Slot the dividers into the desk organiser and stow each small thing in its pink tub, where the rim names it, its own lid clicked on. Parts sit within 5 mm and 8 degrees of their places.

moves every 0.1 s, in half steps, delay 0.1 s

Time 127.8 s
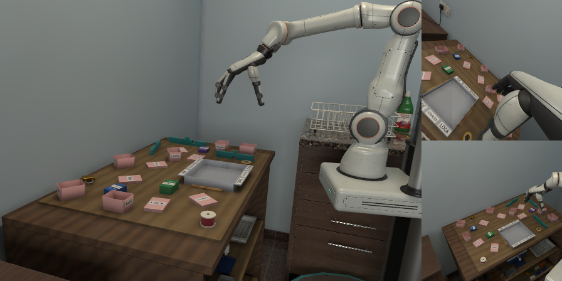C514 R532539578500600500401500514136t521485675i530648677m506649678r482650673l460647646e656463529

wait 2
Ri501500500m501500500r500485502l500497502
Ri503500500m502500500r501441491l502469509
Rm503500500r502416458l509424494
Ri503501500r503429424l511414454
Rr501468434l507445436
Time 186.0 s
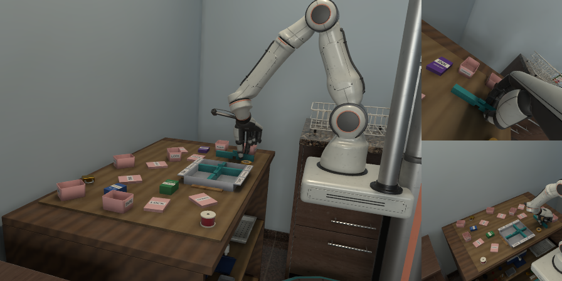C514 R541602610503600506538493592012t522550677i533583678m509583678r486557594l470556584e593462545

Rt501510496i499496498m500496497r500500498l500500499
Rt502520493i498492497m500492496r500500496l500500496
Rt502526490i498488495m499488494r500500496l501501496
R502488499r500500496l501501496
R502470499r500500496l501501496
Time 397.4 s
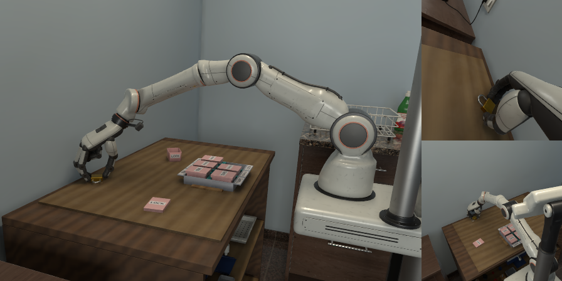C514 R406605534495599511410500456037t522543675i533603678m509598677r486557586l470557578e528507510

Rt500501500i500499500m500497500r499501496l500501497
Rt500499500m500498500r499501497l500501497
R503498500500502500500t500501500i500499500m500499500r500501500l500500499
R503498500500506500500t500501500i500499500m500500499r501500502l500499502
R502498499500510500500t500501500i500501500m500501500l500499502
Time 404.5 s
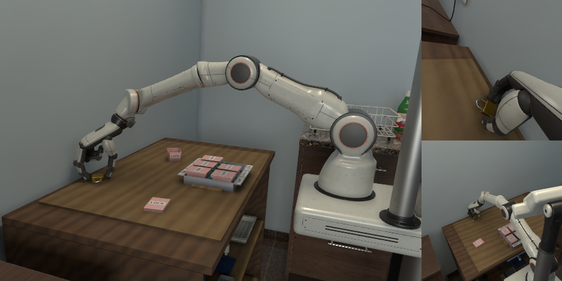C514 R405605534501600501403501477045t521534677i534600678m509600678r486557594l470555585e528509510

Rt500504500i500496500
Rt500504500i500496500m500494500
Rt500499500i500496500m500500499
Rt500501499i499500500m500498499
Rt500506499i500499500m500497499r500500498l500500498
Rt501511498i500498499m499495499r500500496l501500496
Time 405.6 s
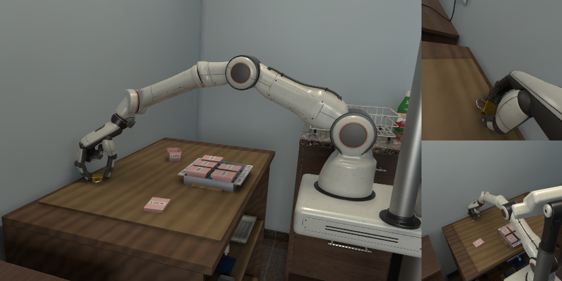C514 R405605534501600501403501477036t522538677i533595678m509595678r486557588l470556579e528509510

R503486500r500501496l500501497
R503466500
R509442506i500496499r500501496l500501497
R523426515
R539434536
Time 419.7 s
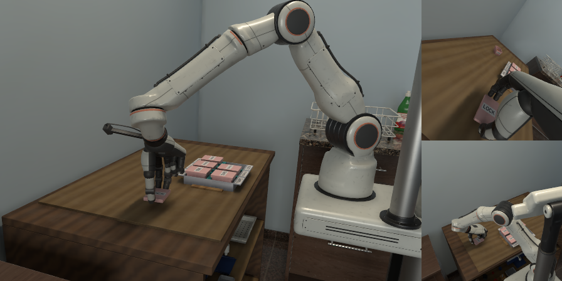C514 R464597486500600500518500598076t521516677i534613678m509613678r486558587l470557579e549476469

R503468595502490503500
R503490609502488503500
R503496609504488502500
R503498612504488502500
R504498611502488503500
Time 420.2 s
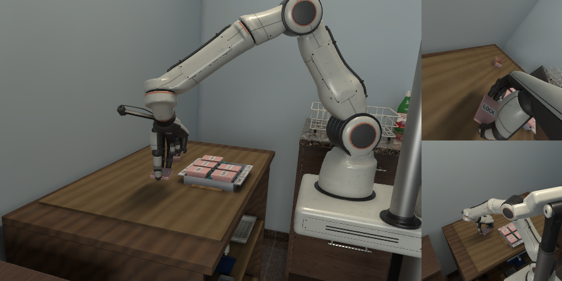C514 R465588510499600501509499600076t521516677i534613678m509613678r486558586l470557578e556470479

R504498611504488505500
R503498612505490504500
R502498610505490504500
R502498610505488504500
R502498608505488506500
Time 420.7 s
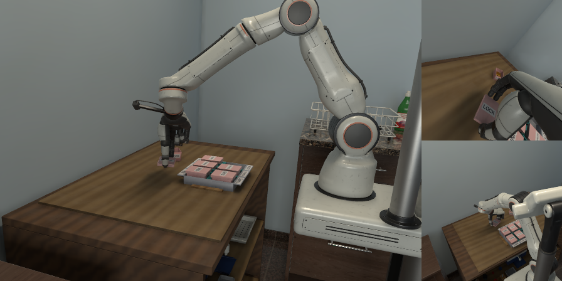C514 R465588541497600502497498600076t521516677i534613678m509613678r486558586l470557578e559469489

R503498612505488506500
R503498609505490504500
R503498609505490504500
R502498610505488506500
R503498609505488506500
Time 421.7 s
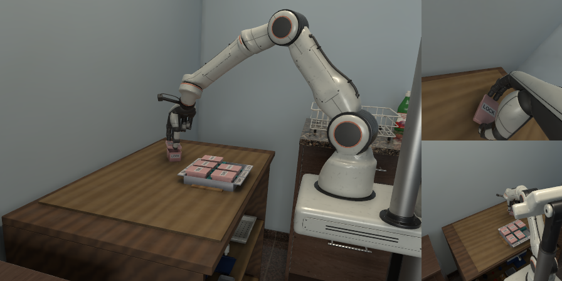C514 R466589601491599503475494597076t521516677i534613678m509613678r486558586l470557578e558476513

R500498510504500502500
hold
R500498497
hold
hold
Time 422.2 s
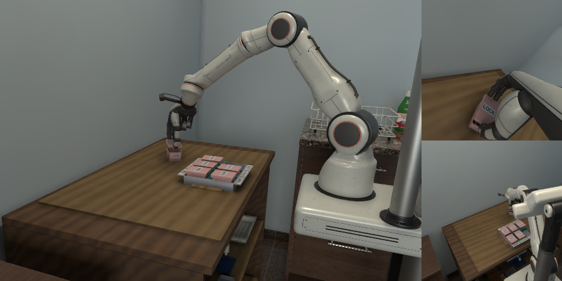C514 R466588604490599505474492596076t521516677i534613678m509613678r486558586l470557578e558477515

R499498498
hold
R500498497
hold
hold
hold
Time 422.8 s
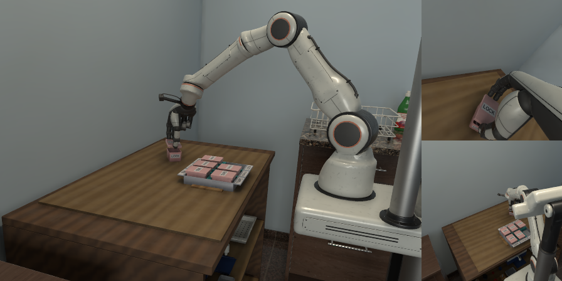C514 R465588604489599505474492596076t521516677i534613678m509613678r486558586l470557578e558477515

R506512495502500499500
R511526495504498495500
R508528494
R502518499
R495510504
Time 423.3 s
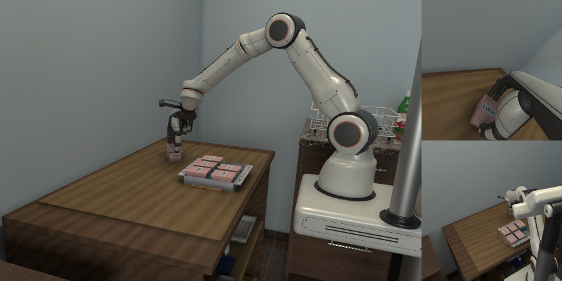C514 R467593603492599507473491596076t521516677i534613678m509613678r486558586l470557578e557478515

R490502507499502498500
R491504504497502490500
R494506502495500484500
R497510500495498486500
R500508497497498492500
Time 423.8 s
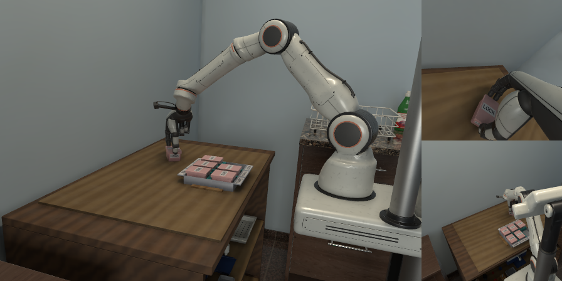C514 R465596604500600504473496596076t521515677i534613678m509613678r486558586l470557578e553482517

R502506496498500497500
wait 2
Rt501508500i500497500m500496499
R502504499t502521498i499490499m500490497
R502512499t503535494i499483498m500483495r500501498l500501498
R502518499t504543492i498480497m499480495r500501497l501501497
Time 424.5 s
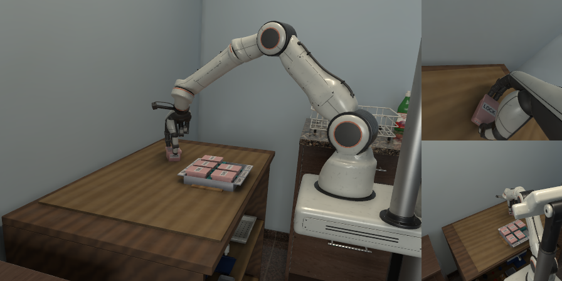C514 R465597604502600502473498596075t521516677i534613678m509612678r486558586l470557578e551483518

R503524498t504543491r500501496l501501497
R503530498t504544491i498479497m499479495r499501496l500501497
Rl500501497
Rt504544491r499501498
R503514498r500502498l500501498
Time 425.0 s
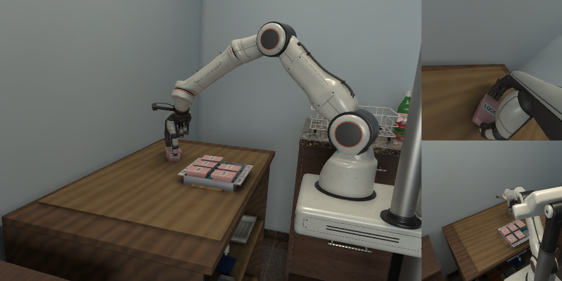C514 R465597604502600503473498596073t520517676i533611678m508611677r486559581l469558574e551484518

R503502498
R503500498
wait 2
Rt503537493i499482497m500482496
R500498497t503530496i499485498m500485497
R500480497t502526497i499487499m500487498
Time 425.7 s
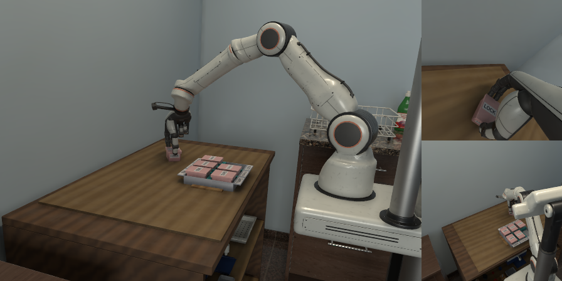C514 R465597604502600502473498596073t521517677i533612678m508612677r486561579l469560572e551484518

R503456498t502523498i499489499m500489498
R512430493501494502500t501521498i499490499
R530420483501488502500t501520498m500490498
R555440467503478500500t501519498i499491499m500491498
R578466455504468502500t501518498
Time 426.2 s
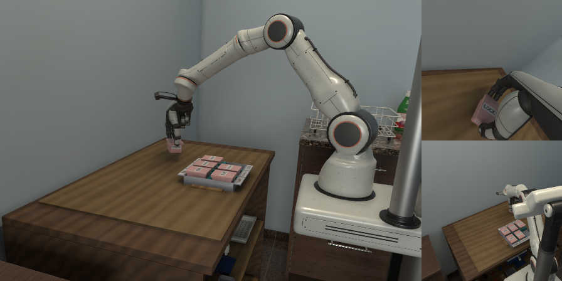C514 R466587603502600503470498595074t521517677i534612678m509612678r486561579l469560572e558477514

R589490449504464502500i499492499
R587498449504464502500t501517498
R571500458501472502500m500492498
R555500470498478501500t501517499i500492499
R547502473500480500500
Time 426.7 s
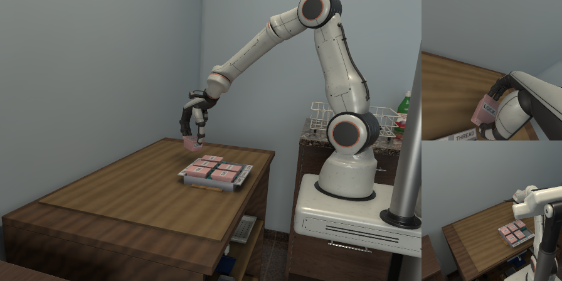C514 R487580591498600508443492582074t521516676i533612678m509612678r486561579l469560572e579463503

R545502474500482500500t501516499
R535500477498486501500
R525498484498490501500
R521498487500492500500
R521500487500492500500
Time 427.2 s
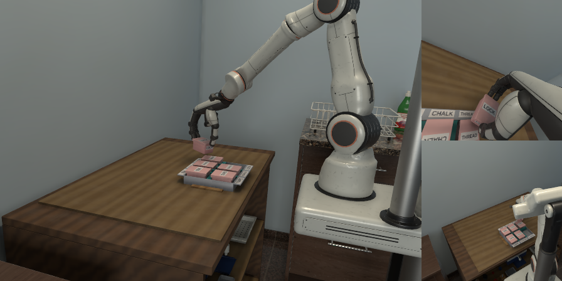C514 R498580584496600508430491571075t521516677i534612678m509612678r486561579l469560572e587459498

R521498487500492500500
R522498486500492500500
R523498488498490501500
R523498488500490503500
R525498487501490502500
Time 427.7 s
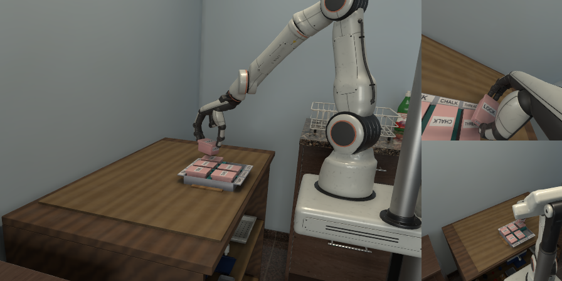C514 R504581580495600508424491565075t521516677i534612678m509612678r486561579l469560572e591458495

R533500481501488502500
R536500481501484502500
R536498481501484502500
R535500480501486502500
R549500472501480502500
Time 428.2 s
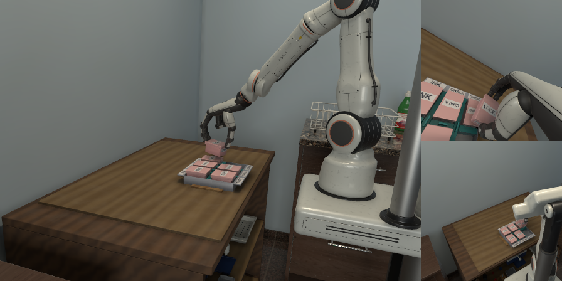C514 R511580576492599509418488556075t521516677i534612678m509612678r486561579l469560572e597457490

R569500462501472502500
R575500460501470504500
R561502465500474503500
R538504477497482500500
R516502491
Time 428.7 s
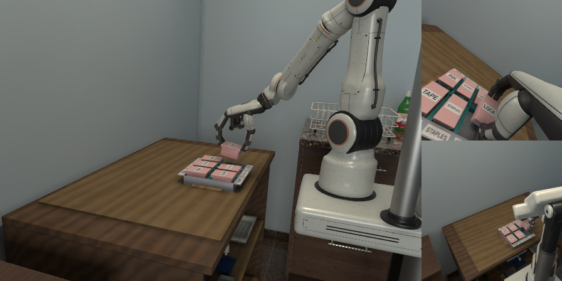C514 R528580567486599509407483534075t521516677i534612678m509612678r486561579l469560572e603456482

hold
hold
hold
hold
hold
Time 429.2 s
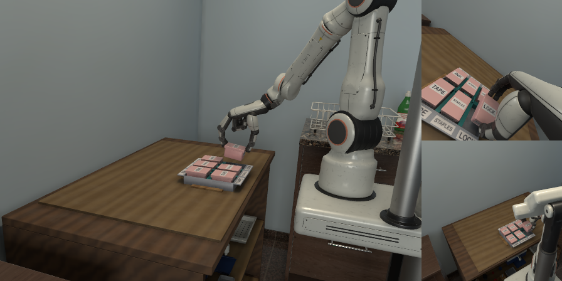C514 R530580565486599507406485531075t521516677i534612678m509612678r486561579l469560572e603456482

R503500500
hold
hold
R500500497
R502514493503502500500
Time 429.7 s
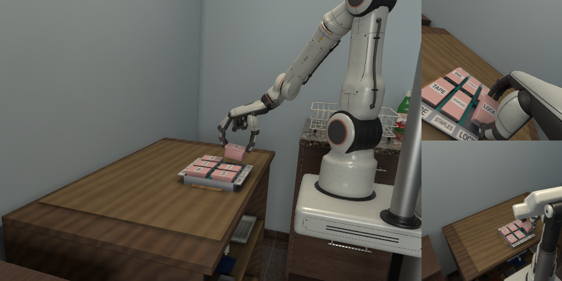C514 R530581566486599507406485531075t521516677i534612678m509612678r486561579l469560572e603456482

R506530488507502500500
R506544488
R504548495
R500540500
R500524500
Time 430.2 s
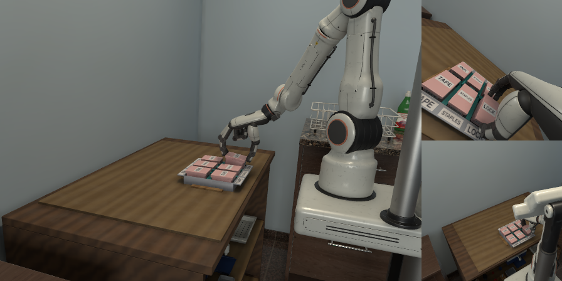C514 R531591564487599510406484531075t521516677i534612678m509612678r486561579l469560572e601456487

R502514499
R502510499
Rt502517499
hold
hold
hold
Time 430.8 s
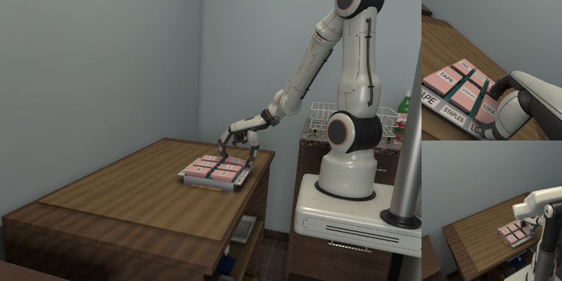C514 R531594564487599510406484531075t521516677i534612678m509612678r486561579l469560572e599457491

R500500500t501508500i500496500m500496500
Rt500499500i500499500m500499500
Ri500501500m500501500
Rt500499500i500502500m500502500
Rt500498500i500502500m500502500
R502500499t500497500i500503500m500503500
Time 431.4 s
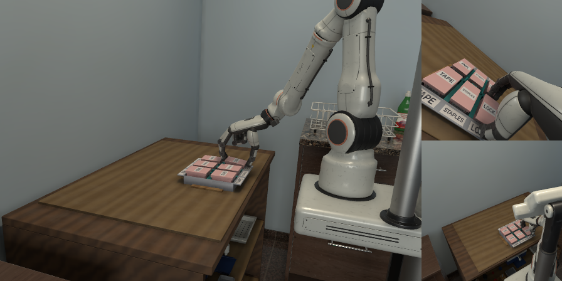C514 R531595564487599510406484531078t521514677i534614678m509614678r486561579l469560572e599457491

Rt500496500i500507500m500507500r500498505l501498504
Rt500499500m500506500l500498504
Rr500498510l501497508
Ri499501500r500498507l500499505
R500496500t500501500r500500505l501500505
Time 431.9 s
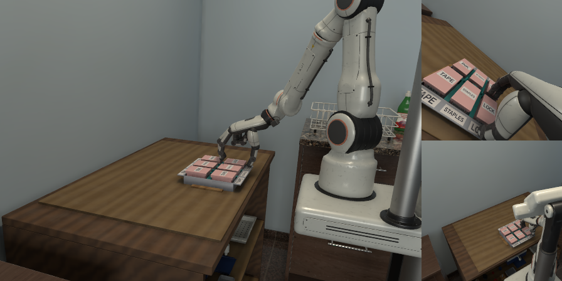C514 R531595564487599510406484531088t521512677i534621678m509621678r486558587l469556579e599457491

R498492501r500500503l501500502
R498486501r500500503l501500502
R497482500l500500502
R499474498r500499502l500500502
R500462500
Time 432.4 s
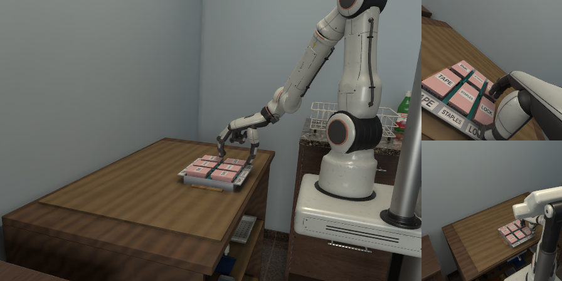C514 R530591564487599510406484531087t521512677i533621678m509621678r486558593l469556583e600457489

R500444500l501499501
R498422504l501499501
R488424524495500494500
R470442557487500485500
R461468576484500482500
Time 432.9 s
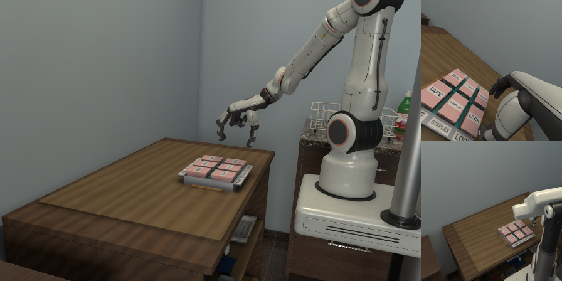C514 R529574567490599508406488532087t521512677i533621678m509621678r486557594l470555584e605456478

R464486569487500482500
R476494545492500489500
hold
R498498501
hold
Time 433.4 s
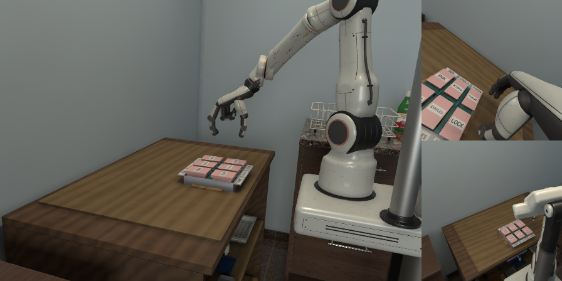C514 R523572580501600499405501532087t521512677i533621678m509621678r486557594l470555584e597457494

hold
hold
hold
hold
hold
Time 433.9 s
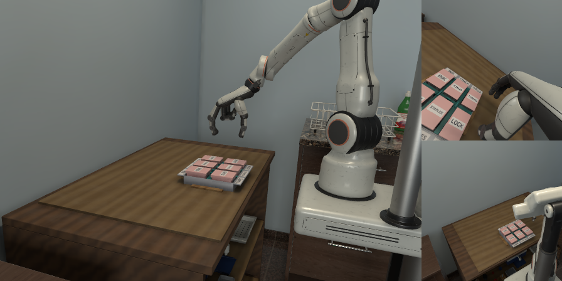C514 R522572580501600500405501532087t521512677i533621678m509621678r486557594l470555584e597457494

hold
hold
hold
hold
hold
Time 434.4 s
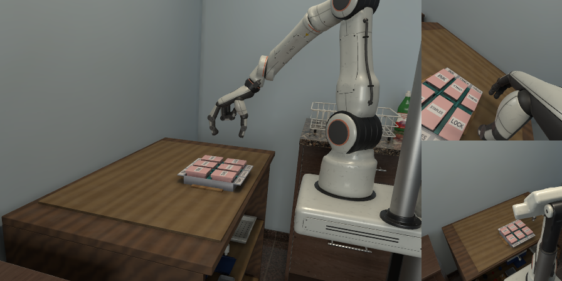C514 R522572580501600500405501532087t521512677i533621678m509621678r486557594l470555584e597457494

done
